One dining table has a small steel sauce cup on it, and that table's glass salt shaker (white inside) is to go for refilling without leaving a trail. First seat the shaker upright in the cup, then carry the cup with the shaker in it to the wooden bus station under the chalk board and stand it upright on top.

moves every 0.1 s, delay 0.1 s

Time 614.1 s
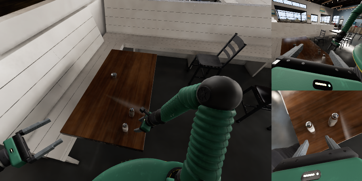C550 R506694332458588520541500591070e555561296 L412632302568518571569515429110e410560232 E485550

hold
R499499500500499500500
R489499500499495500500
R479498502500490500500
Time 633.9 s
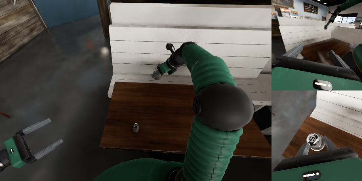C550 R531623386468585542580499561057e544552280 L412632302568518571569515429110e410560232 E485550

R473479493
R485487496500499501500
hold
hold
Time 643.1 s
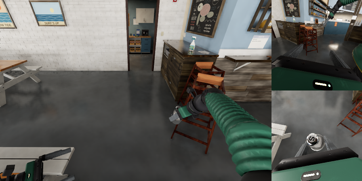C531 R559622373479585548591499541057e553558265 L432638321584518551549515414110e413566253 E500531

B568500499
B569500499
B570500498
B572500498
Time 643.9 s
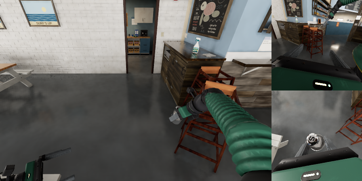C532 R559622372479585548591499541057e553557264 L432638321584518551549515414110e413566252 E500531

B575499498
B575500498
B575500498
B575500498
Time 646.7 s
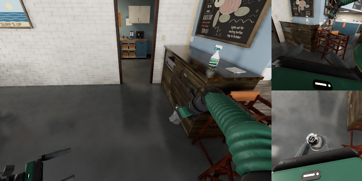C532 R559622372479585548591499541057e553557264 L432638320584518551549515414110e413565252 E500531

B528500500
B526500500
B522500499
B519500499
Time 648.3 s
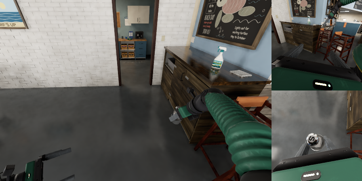C531 R559622373479585548591499541057e553558265 L432638321584518551549515414110e413566253 E500531

B524499498
B527499498
B530499497
B534499497
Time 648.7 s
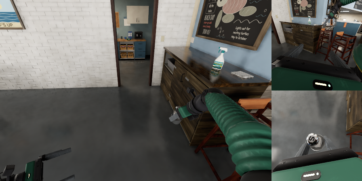C531 R559622373479585548591499541057e553558265 L432638321584518551549515414110e413566253 E500531

B537499497
B539499497
B541499496
B545499496
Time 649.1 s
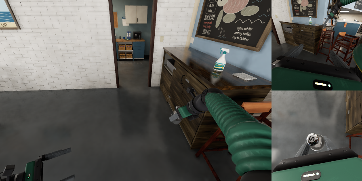C531 R559622373479585548591499541057e553558265 L432638321584518551549515414110e413566253 E500531

B548499496
B550499496
B552498496
B554498495
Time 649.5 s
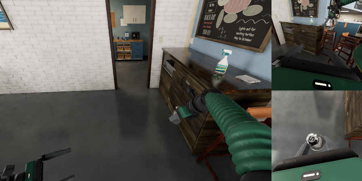C531 R559622373479585548591499541057e553558264 L432638321584518551549515414110e413566252 E500531

B557498495
B559498495
B561498495
B563499495
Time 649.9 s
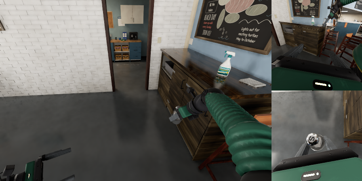C531 R559622373479585548591499541057e553558265 L432638321584518551549515414110e413566253 E500531

B565498495
B566498494
B568498494
B569498494
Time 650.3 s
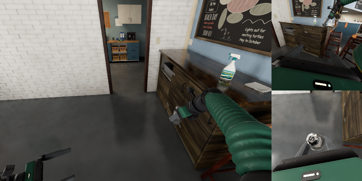C531 R559622373479585548591499541057e553558265 L432638321584518551549515414110e413566253 E500531

B570497494
B571498494
B572498494
B573498494
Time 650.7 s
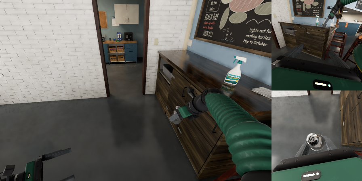C531 R559622372479585548591499541057e553558264 L432638321584518551549515414110e413566252 E500531

B574498494
B575498494
B575497494
B575497493
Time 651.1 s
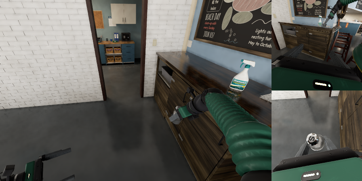C532 R559622372479585548591499541057e553557264 L432638321584518551549515414110e413566252 E500531

B575498493
B575498494
B574498494
B574498494
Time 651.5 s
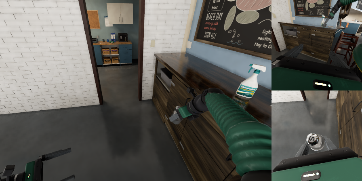C532 R559622372479585548591499541057e553557264 L432638320584518551549515414110e413566252 E500531

B574497494
B573497494
B572498494
B571498494
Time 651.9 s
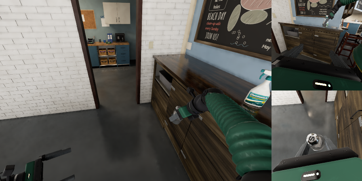C532 R559622372479585548591500541057e553557264 L432638320584518551549515414110e413565252 E500531

B570498494
B569498494
B568498494
B566498494
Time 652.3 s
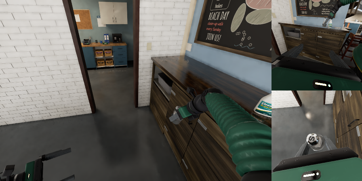C532 R559622372479585548591499541057e553557264 L432638320584518551549515414110e413566252 E500531

B564498494
B562498495
B561498495
B559498495
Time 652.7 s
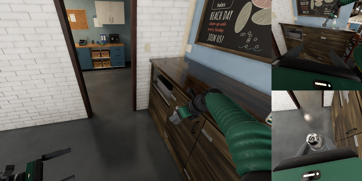C532 R559622372479585548591499541057e553557264 L432638320584518551549515414110e413565252 E500531

B556498495
B554498496
R501498497500500500504 B552499496
R501498498 B550499496
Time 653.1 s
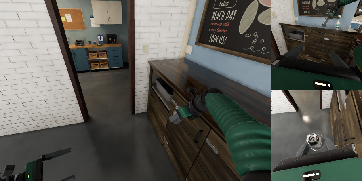C532 R559622372479585548591500541057e553557264 L432638320584518551549515414110e413565252 E500531

B547499496
B544499496
B541499496
R501497497 B539498497
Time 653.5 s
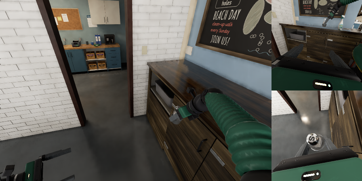C532 R559622372479585548591500541057e553557264 L432638320584518551549515414110e413565252 E500531

B536499497
B533499497
B530499497
B527499498
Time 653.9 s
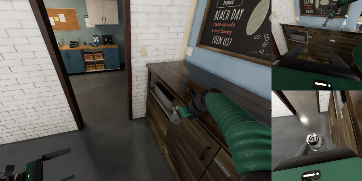C532 R559622372479585548591500541057e553557264 L432638320584518551549515414110e413565252 E500531

B523500498
B520500498
B517499499
B514499499
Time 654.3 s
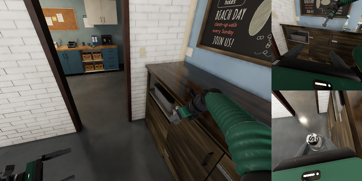C532 R559622372479585548591499541057e553557264 L432638320584518551549515414110e413565252 E500531

B511500499
B507500499
B504500500
hold
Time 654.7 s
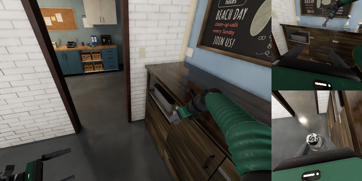C532 R559622372479585548591500541057e553557264 L432638320584518551549515414110e413565252 E500531

hold
hold
hold
hold
B503501497
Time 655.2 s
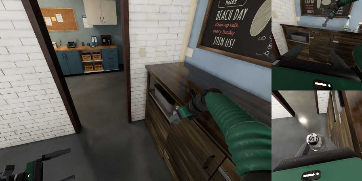C531 R559622372479585548591499541057e553558264 L432638321584518551549515414110e413566252 E500531

B509504491
B517508484
B524511477
B530513470
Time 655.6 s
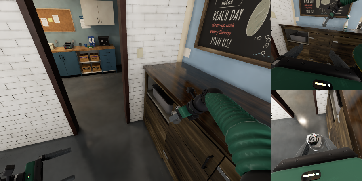C531 R558622373479585548591500541057e551558267 L432638321584518552549516414110e411566256 E500531

B537515464
B543518459
B548520453
B553521449
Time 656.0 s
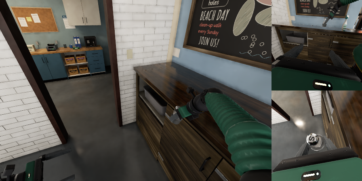C531 R559622373479585548591499541057e552558267 L432638321584518551549515414110e412566258 E500531

B557522445
B560524442
B562525440
B564525438
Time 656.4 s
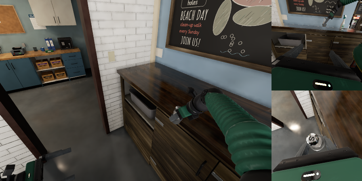C531 R559622373479585548591499541057e552558267 L432638321584518551549515414110e412566258 E500531

B565525437
B565525437
B564525438
B562525440
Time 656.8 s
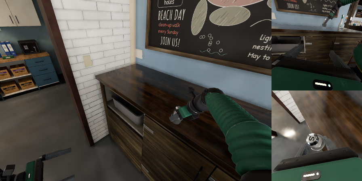C532 R559622372479585548591499541057e553558267 L433638321584518551549515414110e413565258 E500531

B559524443
B556522446
B552520450
B547519454
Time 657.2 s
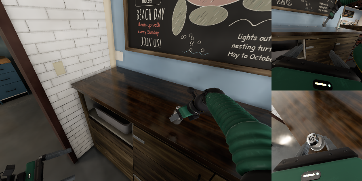C532 R560622372479585548591499541057e554557266 L433638320584518551549515414110e414565256 E500531

B541517460
B535515466
B529512472
B522510478
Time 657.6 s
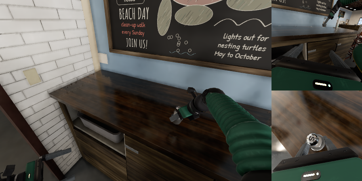C532 R559622372479585548591500541057e553557264 L433638320584518551549515414110e414565254 E500531

B515507485
B508503492
hold
hold
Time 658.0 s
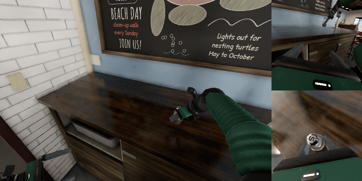C532 R559622372479585548591499541057e554557263 L433639320584518551549515414110e414565251 E500531

hold
hold
hold
hold
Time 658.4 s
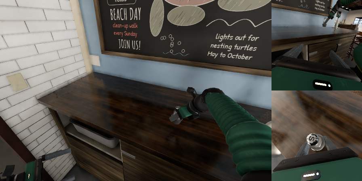C531 R559622372479585548591500541057e553558264 L432638321584518551549515414110e413566252 E500531

hold
hold
hold
hold
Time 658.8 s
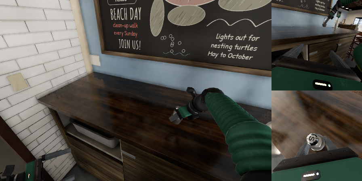C531 R559622372479585548591499541057e553558264 L432638321584518551549515414110e413566252 E500531

R501510499
R501521499500501501500
R501525498
R501522498
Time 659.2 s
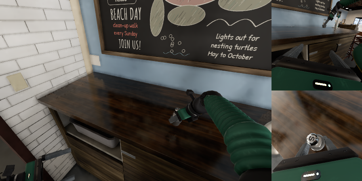C531 R559628372479585548591500540057e553558265 L432638321584518551549515414110e413566252 E500531

R501516498
R501511498
R501507499
R501505499
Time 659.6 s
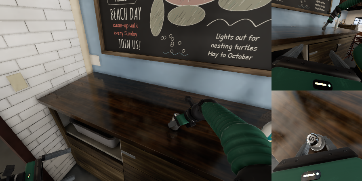C531 R559636372479585548591500540057e553558267 L432638321584518551549515414110e413566252 E500531

R501502498
R501501498
R501501498500500500500
hold
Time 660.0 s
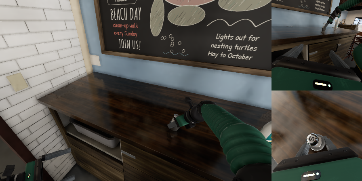C531 R559636373479585548592500540057e553558267 L432638321584518551549515414110e413566253 E500531

R501501499500500500525
hold
hold
hold
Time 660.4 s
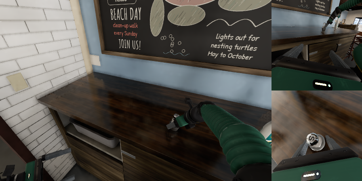C531 R559637373479585548592500540082e553558267 L432638321584518551549515414110e413566252 E500531

R502497497500500500503
R505490490
R509481481500500500504
R512474474
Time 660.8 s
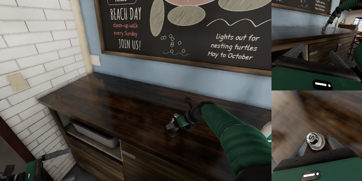C532 R560635370479585548592500540089e553557262 L432638320584518551549515414110e413566252 E500531

R514470470500500500504
R515468468
R515468467499500500504
R515468468
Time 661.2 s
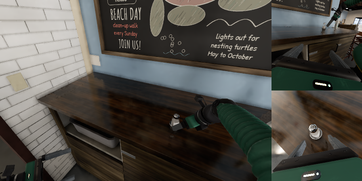C531 R565622358479585549592499540097e555554249 L432638321584518551549515414110e413566253 E500531

R514469469499500500503
R513472473
R511477478
R507487487
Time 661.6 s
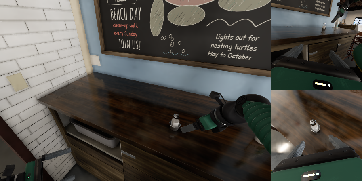C531 R571610346479585549592499540100e555553240 L432638321584518551549515414110e413566253 E500531

R503495495
hold
hold
hold
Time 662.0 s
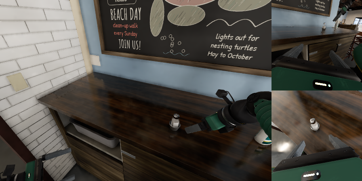C531 R572608344479585548592500540100e555553239 L432638321584518551549515414110e413566253 E500531

hold
hold
hold
hold
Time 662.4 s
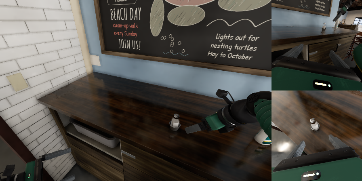C531 R572608344479585548592500540100e555553239 L432638321584518551549515414110e413566253 E500531

hold
hold
hold
hold
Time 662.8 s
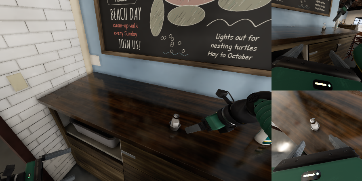C531 R572608344479585548592500540100e555553239 L432638321584518551549515414110e413566253 E500531

done
